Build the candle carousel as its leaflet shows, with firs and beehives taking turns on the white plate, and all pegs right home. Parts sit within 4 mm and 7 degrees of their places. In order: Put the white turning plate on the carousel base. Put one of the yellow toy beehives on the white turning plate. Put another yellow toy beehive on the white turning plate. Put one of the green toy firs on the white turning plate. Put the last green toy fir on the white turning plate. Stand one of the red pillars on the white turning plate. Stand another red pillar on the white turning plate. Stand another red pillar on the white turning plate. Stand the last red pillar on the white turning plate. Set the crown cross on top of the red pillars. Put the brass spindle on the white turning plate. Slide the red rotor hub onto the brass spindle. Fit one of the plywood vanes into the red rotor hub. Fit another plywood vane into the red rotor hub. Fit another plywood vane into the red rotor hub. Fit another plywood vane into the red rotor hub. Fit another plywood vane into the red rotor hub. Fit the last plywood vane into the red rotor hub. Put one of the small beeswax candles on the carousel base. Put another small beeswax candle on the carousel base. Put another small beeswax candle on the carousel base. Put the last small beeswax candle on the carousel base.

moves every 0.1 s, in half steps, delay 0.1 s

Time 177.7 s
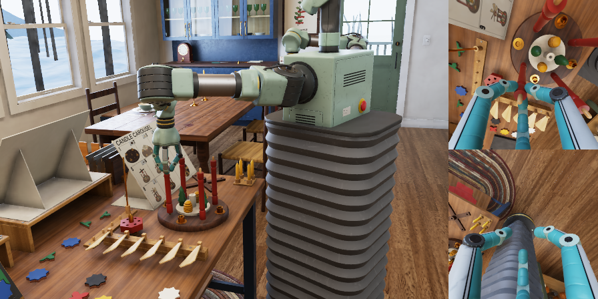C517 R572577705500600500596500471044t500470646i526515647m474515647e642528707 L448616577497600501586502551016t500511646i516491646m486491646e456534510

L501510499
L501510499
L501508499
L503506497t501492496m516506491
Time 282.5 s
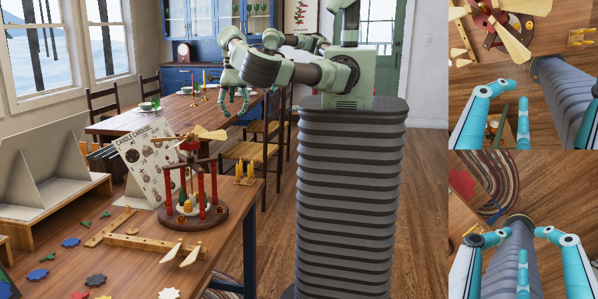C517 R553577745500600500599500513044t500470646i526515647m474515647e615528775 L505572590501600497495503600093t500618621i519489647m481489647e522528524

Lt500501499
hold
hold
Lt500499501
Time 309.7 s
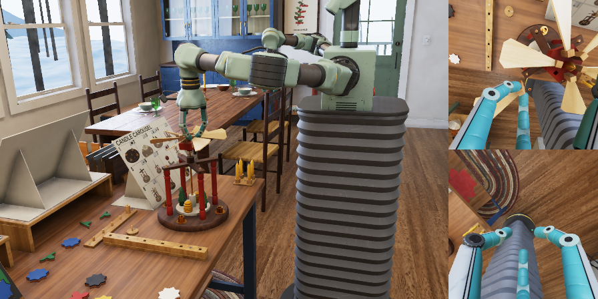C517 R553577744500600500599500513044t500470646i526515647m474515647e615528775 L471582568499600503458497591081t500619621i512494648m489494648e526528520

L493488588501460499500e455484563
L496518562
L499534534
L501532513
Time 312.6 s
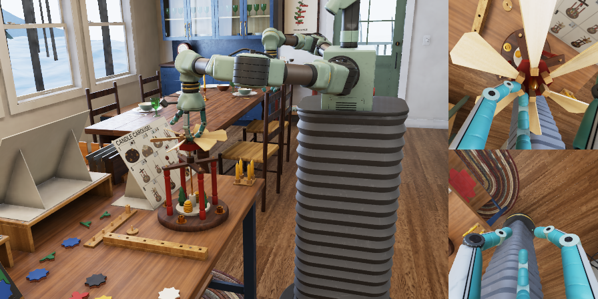C517 R553577744500600500599500513044t500470646i526515647m474515647e616528775 L470589584499600501435498576081t500619621i512494648m489494648e517529530

hold
L503500500500496500500
L503500500500492500500
L503500500500490500500
L503500500500490500500
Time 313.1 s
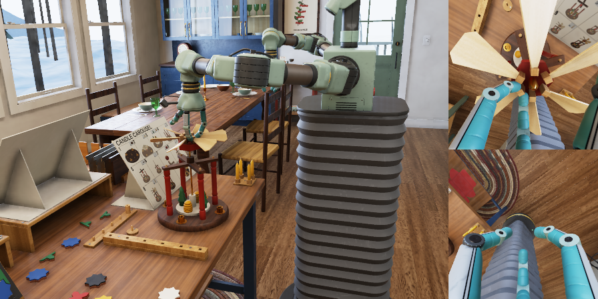C517 R553577744500600500599500513044t500470646i526515647m474515647e616528775 L470589584498600501434498575081t500619621i512494648m489494648e518530530

hold
L504500499
hold
hold
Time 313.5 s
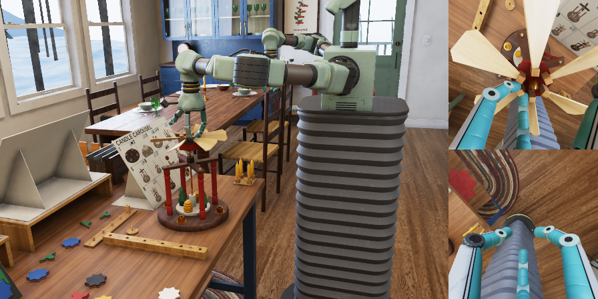C517 R553577744500600500599500513044t500470646i526515647m474515647e616528775 L470589584498600501431498572081t500619621i512494648m489494648e517530530

hold
Li504497500m496497500
hold
Li504497500m496498500
Li505498500m495498500
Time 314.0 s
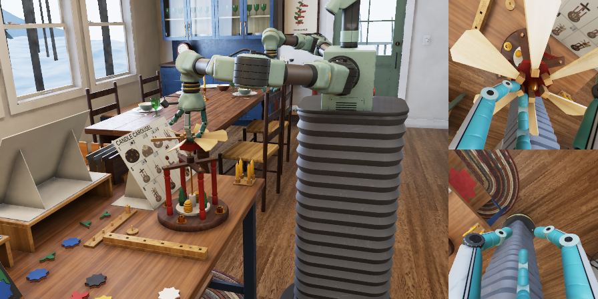C517 R553577744500600500599500513044t500470646i526515647m474515647e616528775 L470589584498600501431498572084t500619621i514492648m487492648e518530530

Li505498499m495498499
Lm496498499
hold
hold
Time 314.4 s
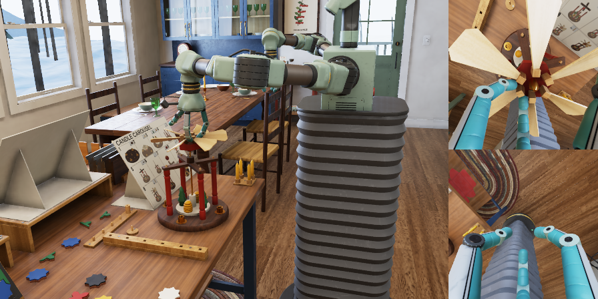C517 R553577744500600500599500513044t500470646i526515647m474515647e616528775 L470589584498600501431498572092t500619621i519490647m482490647e518530530

hold
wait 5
L501492499t500462524i500499499
L501484499t500451526
L501472499
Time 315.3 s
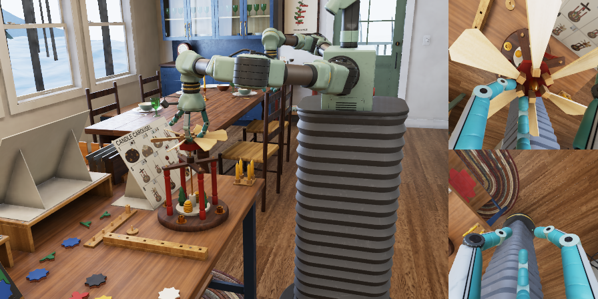C517 R553577744500600500599500513044t500470646i526515647m474515647e616528775 L470589584498600501431498572089t500612628i520489647m481489647e518530530

L504462499t500474505
L506444500t500479500
L508428506t500479500
L521410522t500483500
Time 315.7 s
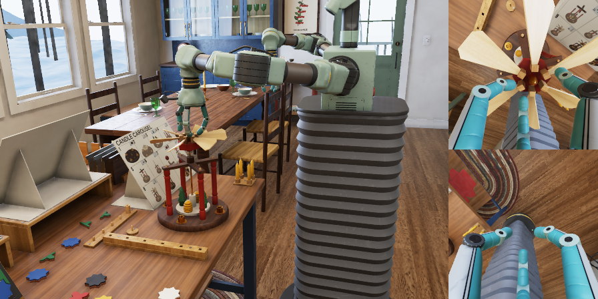C517 R553577744500600500599500513044t500470646i526515647m474515647e616528775 L470584584498600501431498572056t500563647i520488646m481489647e518527530

L537406542500504500500t500487500
L551430559494522497500t500488500
L559464570489544491500t500488500
L568506582483562488500t500488500
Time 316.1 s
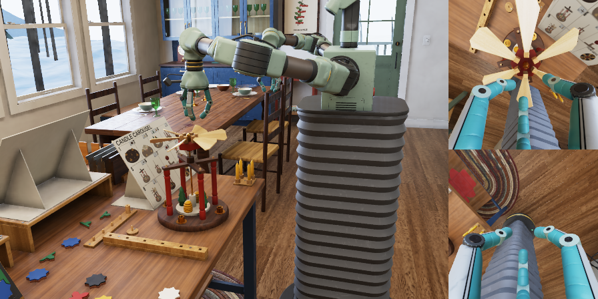C517 R553577744500600500599500513044t500470646i526515647m474515647e616528775 L474571589498600501433498574043t500543647i520488646m481489647e518520533

L575534592480570488500t500488500
L583552601479572490500t500488500
L587560605479568493500t500497499i495503498m505502497
L590562605480566494500t500498500i500500501m499499499
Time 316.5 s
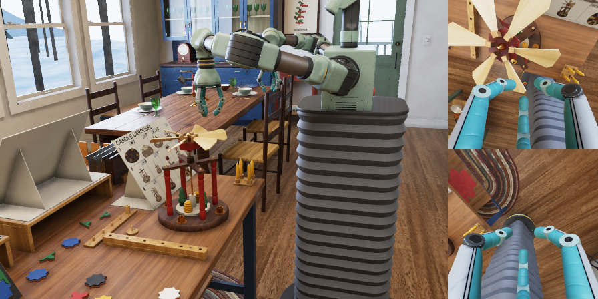C517 R553577744500600500599500513044t500470646i526515647m474515647e615528775 L485574603502599490463510592033t500528647i520488646m481489647e513517544

L590562605480564497500t500497500i501500501
L590562605480564497500
L591564606480564500500
L591564606482564501500
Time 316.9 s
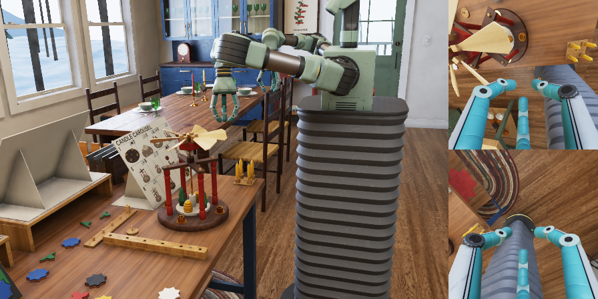C517 R553577744500600500599500513044t500470646i526515647m474515647e616528775 L499584619499598478499522598030t500524647i519489647m480489646e506517562

L591564604482562504500
L591564604483562505500
L593564602481564507500
L593564602483564508500
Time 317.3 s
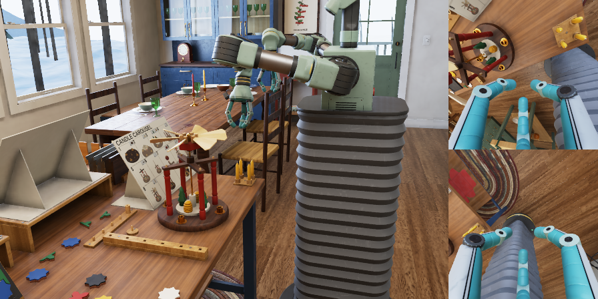C517 R553577744500600500599500513044t500470646i526515647m474515647e616528775 L513594636488594469532533589030t500523646i520489647m480488646e503520589

L591564598483566511500
L583566592483572514500e555528667
L572570581484576515500e565530654
L555584566488564514500e560550628
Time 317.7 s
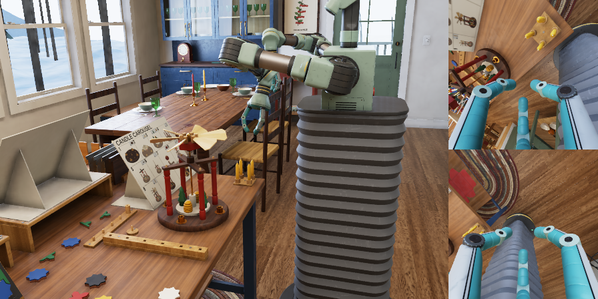C517 R553577744500600500599500513044t500470646i526515647m474515647e615528775 L527605653471590467559544568030t500523646i520489647m480488646e510524618

L536598552493544510500e548564596
L509614530497524506500e524586557
L487618510
L472608491
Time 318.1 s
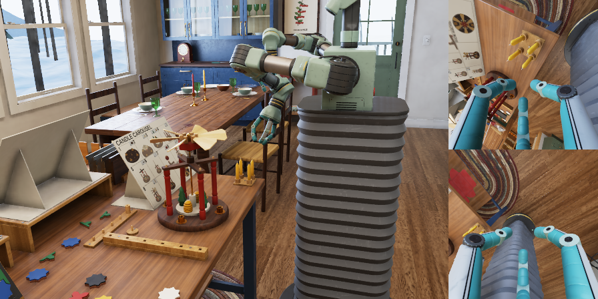C517 R553577744500600500599500513044t500470646i526515647m474515647e615528775 L534620663456586472573552545030t500523646i520489647m480488646e518533635

L465590481
L471568478
L476548481
L488528487
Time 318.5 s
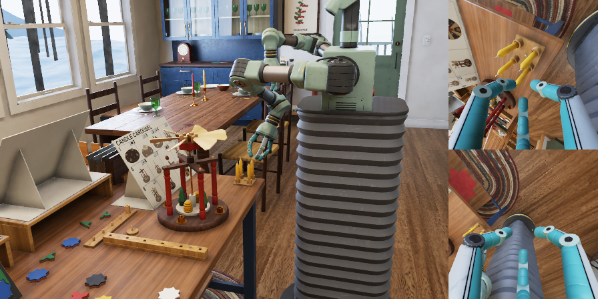C517 R553577744500600500599500513044t500470646i526515647m474515647e615528775 L529636661456586473573552544030t500523646i520489647m480488646e517544635

hold
hold
hold
hold
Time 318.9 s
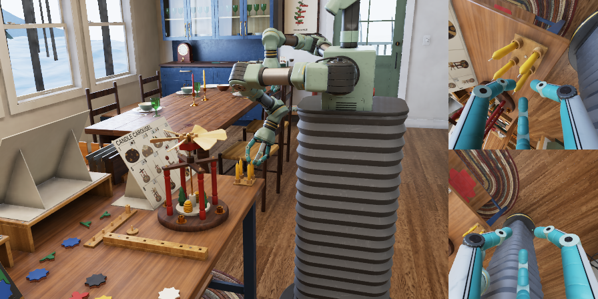C517 R553577744500600500599500513044t500470646i526515647m474515647e615528775 L527640660456586473573552544030t500523646i520489647m480488646e516547634

hold
hold
L501496496
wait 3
L493512490
L483526483
L479536478
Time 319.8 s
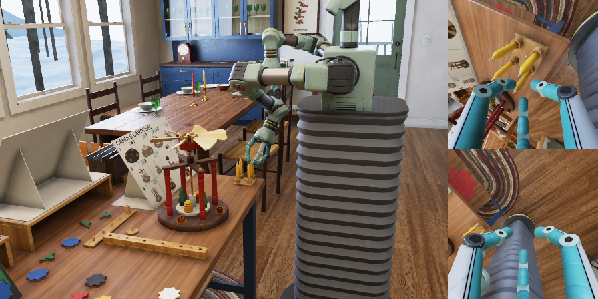C517 R553577744500600500599500513044t500470646i526515647m474515647e615528775 L527640660456586474573552544030t500523646i520489647m480488646e516547633

L479536481
L486524488
hold
hold
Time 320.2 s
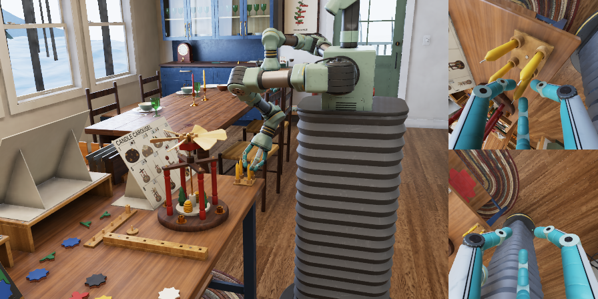C517 R553577744500600500599500513044t500470646i526515647m474515647e615528775 L523646657456586473573552544030t500523646i520489647m480488646e514551631

hold
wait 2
Li496502501m504502501
hold
hold
